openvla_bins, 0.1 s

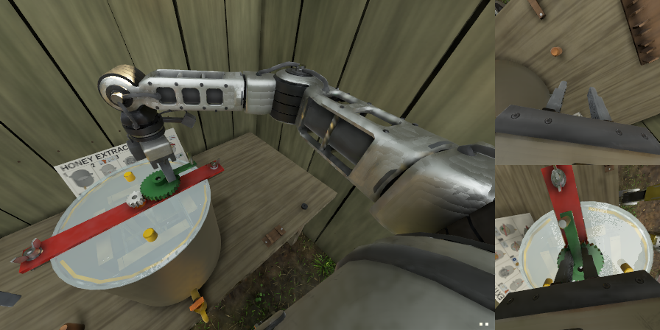R -201 22 422, 0 72 70, 60 56 -58, 17. L -553 299 371, 0 72 69, -99 -9 10, 40. Base. Head -28 44. Camera 668, 0 -72 -69

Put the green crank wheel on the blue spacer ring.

128 130 130 128 128 128 0 128 128 128 128 128 128 94 128 128 128 128 128
